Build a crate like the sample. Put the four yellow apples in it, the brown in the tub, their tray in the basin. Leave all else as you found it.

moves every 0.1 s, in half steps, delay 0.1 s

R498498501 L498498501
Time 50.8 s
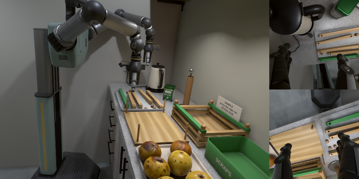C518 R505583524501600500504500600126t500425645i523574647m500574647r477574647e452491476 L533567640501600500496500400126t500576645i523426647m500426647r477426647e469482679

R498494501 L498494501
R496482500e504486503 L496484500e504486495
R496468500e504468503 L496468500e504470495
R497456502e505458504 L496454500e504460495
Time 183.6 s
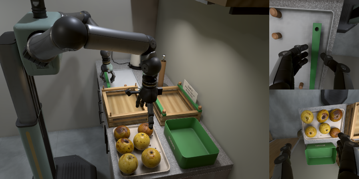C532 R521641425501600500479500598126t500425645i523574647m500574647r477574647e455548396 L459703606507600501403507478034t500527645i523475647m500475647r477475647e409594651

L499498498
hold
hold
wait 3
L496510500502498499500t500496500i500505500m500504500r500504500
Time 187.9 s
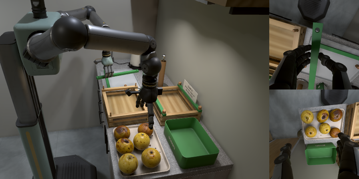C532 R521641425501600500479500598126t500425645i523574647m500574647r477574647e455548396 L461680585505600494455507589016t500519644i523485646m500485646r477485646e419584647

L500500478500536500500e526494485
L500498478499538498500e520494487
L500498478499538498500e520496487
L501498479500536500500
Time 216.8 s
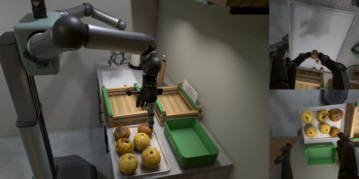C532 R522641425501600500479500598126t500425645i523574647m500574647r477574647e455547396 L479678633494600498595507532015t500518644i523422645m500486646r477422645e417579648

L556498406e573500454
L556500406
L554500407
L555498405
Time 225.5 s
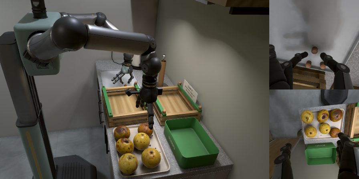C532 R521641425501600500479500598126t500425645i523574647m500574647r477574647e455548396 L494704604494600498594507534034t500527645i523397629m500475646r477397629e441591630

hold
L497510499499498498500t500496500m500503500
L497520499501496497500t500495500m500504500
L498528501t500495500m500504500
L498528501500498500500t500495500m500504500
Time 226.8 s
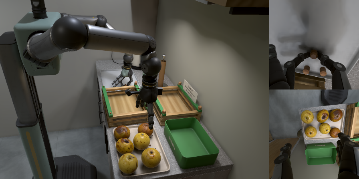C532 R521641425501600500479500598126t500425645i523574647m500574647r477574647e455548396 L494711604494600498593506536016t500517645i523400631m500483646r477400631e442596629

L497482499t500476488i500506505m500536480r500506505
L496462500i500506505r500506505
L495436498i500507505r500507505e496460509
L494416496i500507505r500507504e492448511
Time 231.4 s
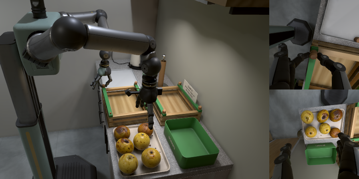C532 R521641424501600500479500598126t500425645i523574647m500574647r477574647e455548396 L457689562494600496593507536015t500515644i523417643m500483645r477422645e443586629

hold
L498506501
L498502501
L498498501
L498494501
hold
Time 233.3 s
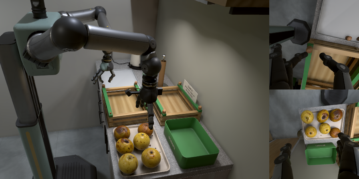C532 R521641424501600500479500598126t500425645i523574647m500574647r477574647e455548396 L463679565494600496593507536033t500525644i523406636m500474646r477410638e441581630

L582494550i500494495m500501500r500491494e507484492
L586502550r500493495e512494487
L587508552r500495496
L582518550502502499500
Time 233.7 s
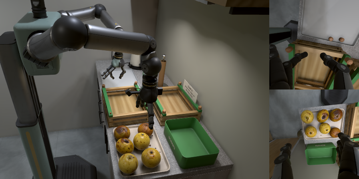C532 R521641425501600500479500598126t500425645i523574647m500574647r477574647e455548396 L481678576493600497593507536034t500526645i523399630m500474646r477399631e441577630

L576528549i500499499
L572546544501502497500r500498498
L562560538501502497500r500497497
L554568535
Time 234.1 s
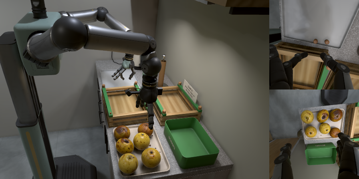C532 R521641425501600500479500598126t500425645i523574647m500574647r477574647e455548396 L496684585493600497594507534034t500526645i523398630m500475646r477400631e446581625

L548564527
L536560522i500498498
L524550517
L513536512
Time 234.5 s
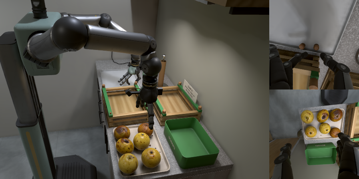C532 R521641425501600500479500598126t500425645i523574647m500574647r477574647e455548396 L508700592493600498594507534034t500526645i523399631m500475646r477400631e451590617

L505520506
hold
L498500501
hold
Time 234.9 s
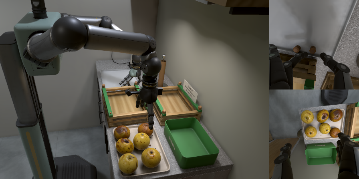C532 R521641425501600500479500598126t500425645i523574647m500574647r477574647e454548396 L510704593494600498594506534034t500526645i523399631m500475646r477400631e453594614

hold
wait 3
L493510499500504500500t500497500i500498498m500502500r500498498
L488520499501506502500t500495500m500504500
L488526499
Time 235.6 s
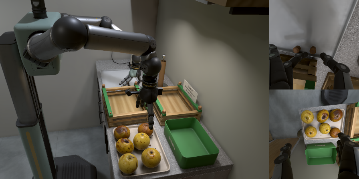C532 R521641425501600500479500598126t500425645i523574647m500574647r477574647e455548396 L509706593494600498594506532033t500525645i523399631m500475646r477400632e453594614

L491526500500502500500t500495500i500498498m500504500r500497497
L494520501t500495500m500504500e505510488
L498510501t500495500m500504500
L498502501t500495500m500504500
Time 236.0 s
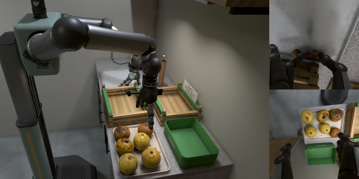C532 R521641425501600500479500598126t500425645i523574647m500574647r477574647e455548396 L508711593493600498595507531022t500520645i523400631m500480646r477401632e453597613

L496500502t500495500m500504500
Lt500496498i500498498m500506498r500497497
Lt500487494i500501500m500521491r500499499
Lt500478489i500503503m500534482r500502502
L496496502t500476488i500506504m500536480r500505504
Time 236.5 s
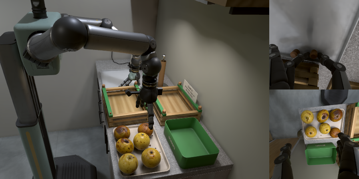C532 R521641425501600500479500598126t500425645i523574647m500574647r477574647e455548396 L509711593493600498595507531017t500517645i523401632m500482646r477402633e454597612

L496478500t500476488i500505504m500536480r500506504
L496456497i500506504r500506504
L496428497i500507504r500505504
L495408496i500505504r500507504
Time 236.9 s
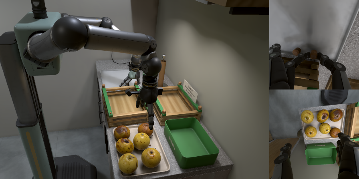C532 R521641425501600500479500598126t500425645i523574647m500574647r477574647e455548396 L508706592494600499595507531015t500516644i523407637m500483645r477408638e453594614

L494398492i500506504r500507504
L491398482i500506504r500504502
L484420455i500503502r500505502
L477444424r500505502e509466482
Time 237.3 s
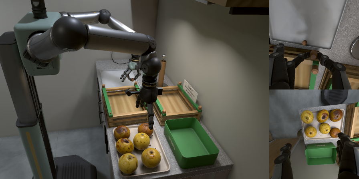C532 R521641425501600500479500598126t500425645i523574647m500574647r477574647e454548396 L508686590494600498595506531015t500516644i523414642m500483645r477415642e451582618

L471474407
L470492401i500499499r500504502
L465500397
L466498398e527494448
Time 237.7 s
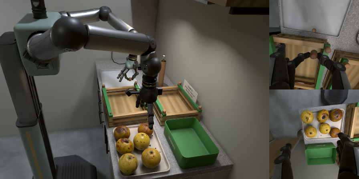C532 R521641425501600500479500598126t500425645i523574647m500574647r477574647e455548396 L502678571494600499595506531015t500516644i523415643m500483645r477420644e453578614

L466498398i500502501e528486441
L467498400e526494442
L466500398e525506440
L466500398
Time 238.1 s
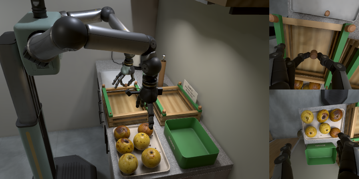C532 R521641425501600500479500598126t500425645i523574647m500574647r477574647e455547396 L496678548494600498595506531015t500516644i523416643m500483645r477422645e459576602

L468498402
L467498400
L470498401e516508422
L467500400e512490409
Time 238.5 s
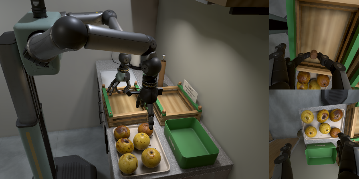C532 R521641424501600500479500598126t500425645i523574647m500574647r477574647e455547396 L489679525493600498595507531015t500516644i523417643m500483645r477422645e463579588

L467500400e507490409
L466498398e503500409
L469502404
L472504415
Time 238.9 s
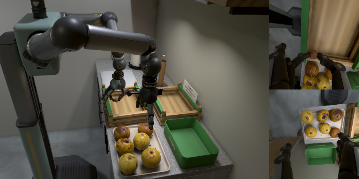C532 R521641425501600500479500598126t500425645i523574647m500574647r477574647e455548396 L483679506494600498595507531015t500516644i523417643m500483645r477422645e465578568

L475510430
L480512447
L488510468
L492508484
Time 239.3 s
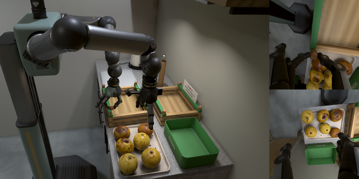C532 R521641424501600500479500598126t500425645i523574647m500574647r477574647e455548396 L478681488493600498595507531015t500516644i523417643m500483645r477422645e464581554

L495504496
hold
hold
hold
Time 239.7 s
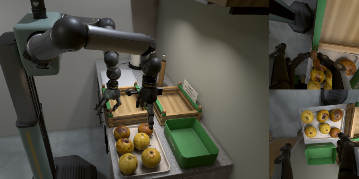C532 R521641425501600500479500598126t500425645i523574647m500574647r477574647e455548396 L477682484493600498595507531015t500516644i523417643m500483645r477422645e463582551

hold
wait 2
L496500509499500498500
L495504516
L495506516
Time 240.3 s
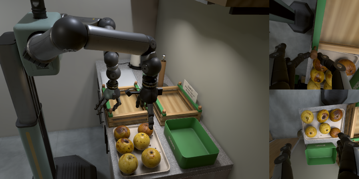C532 R521641424501600500479500598126t500425645i523574647m500574647r477574647e455548396 L477682485494600498595506531015t500516644i523417643m500483645r477422645e464582552

L497508511
L496510506
L496510502
L498508501499500498500
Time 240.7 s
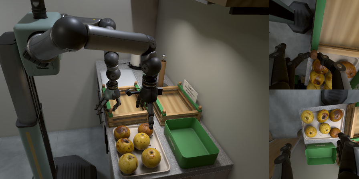C532 R521641425501600500479500598126t500425645i523574647m500574647r477574647e455548396 L477685487494600498595506531015t500516644i523417643m500483645r477422645e464583554

L496506502
L497506504
L496506502
hold
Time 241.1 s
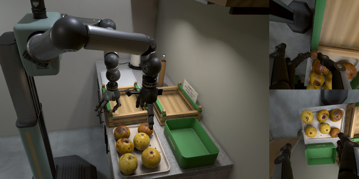C532 R521641425501600500479500598126t500425645i523574647m500574647r477574647e455548396 L477687487495600497595506531015t500516644i523417643m500483645r477422645e464584554

hold
hold
L497504504
L497510504
L498512501
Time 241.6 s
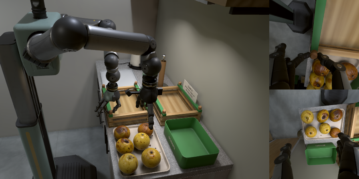C532 R521641424501600500479500598126t500425645i523574647m500574647r477574647e455548396 L477688487495600497595506531015t500516644i523417643m500483645r477422645e464585554

L498512501
hold
hold
hold
L496506502
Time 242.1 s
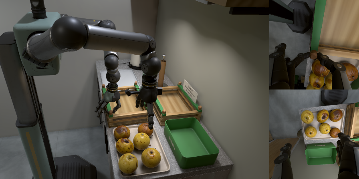C532 R521641425501600500479500598126t500425645i523574647m500574647r477574647e455548396 L477688487495600497595506531015t500515644i523417643m500483645r477422645e464586554

L496502502
L496498502
L496494502
L496494502
L496494502
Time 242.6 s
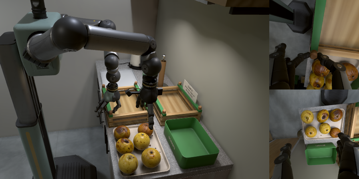C532 R521641424501600500479500598126t500425645i523574647m500574647r477574647e455548396 L477688487495600497595506531015t500516644i523417643m500483645r477422645e464585554

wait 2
L496494502t500488495m500520492
Lt500499500m500501500
Lt500501500m500499500
hold
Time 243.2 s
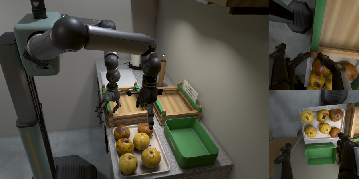C532 R521641425501600500479500598126t500425645i523574647m500574647r477574647e455548396 L477688487495600497595506531017t500517644i523417643m500483646r477422645e464585554

L496496502t500500499m500500499
L496492502t500500499m500500499
L497474504t500505499i500499499m500496499r500498499
L497454504t500509500i500490494m500493500r500488493
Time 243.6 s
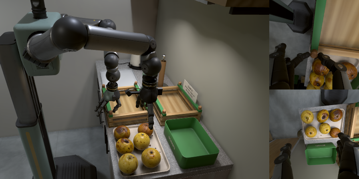C532 R521641425501600500479500598126t500425645i523574647m500574647r477574647e455548396 L477686487495600497595506531020t500519644i523417643m500481646r477422645e464585554

L496444502i500488492m500494501r500486492
L498446501t500505501i500488492m500497501r500486492
L497468504i500492494r500488492
Li500491493r500490493
